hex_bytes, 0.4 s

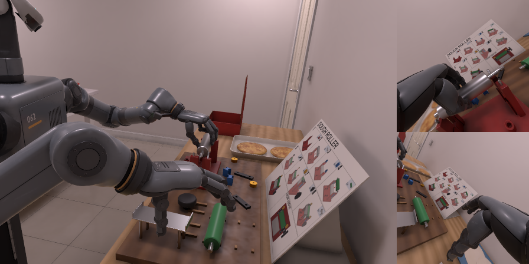R 8 294 410, 33 93 16, 85 -37 39, 96, tips 17 -13 122, 29 106 123, 6 107 125, -18 107 121. L 49 361 911, 41 90 -12, -89 43 17, 32, tips 18 -22 124, 26 -70 125, 6 -70 124, -14 -43 56. Camera 509, 2 33 94, 100 -7 0

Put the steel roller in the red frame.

8008008008008008000008008008008008008008008008008008008007F789A944800800800D17800800800800800800800800800800800800
